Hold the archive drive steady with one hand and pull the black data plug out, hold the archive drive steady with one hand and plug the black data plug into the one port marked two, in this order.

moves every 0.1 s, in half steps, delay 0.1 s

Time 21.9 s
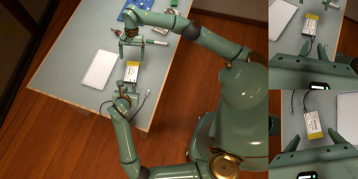C567 R477690370492586450401501516098e551662388 L477689329512571570598500482030e487690231

hold
hold
hold
hold
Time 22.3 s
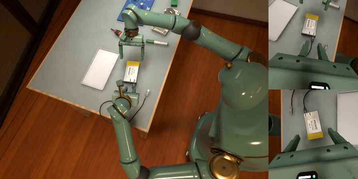C567 R477690370492587450401501516098e551662388 L477689329512571570598500482030e487690231

hold
hold
hold
hold
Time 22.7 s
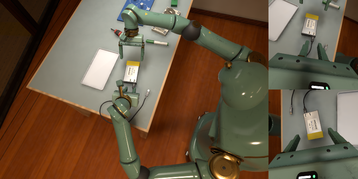C567 R477690370492587450401501516098e551662388 L477689329512571570598500482030e487690231

done
